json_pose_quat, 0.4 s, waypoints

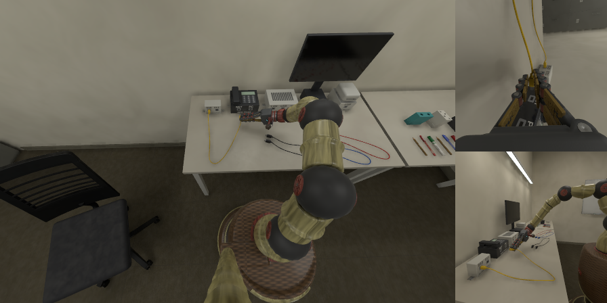R 688 67 60, 26 89 -37, 9 36 93, 12. Base. Camera 43 188 806, 48 -1 -88, -3 -100 0
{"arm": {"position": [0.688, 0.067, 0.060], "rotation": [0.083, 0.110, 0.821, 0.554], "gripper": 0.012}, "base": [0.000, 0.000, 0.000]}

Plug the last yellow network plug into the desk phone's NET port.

{"arm": {"position": [0.714, 0.068, 0.050], "rotation": [0.061, 0.065, 0.797, 0.597], "gripper": 0.000}}
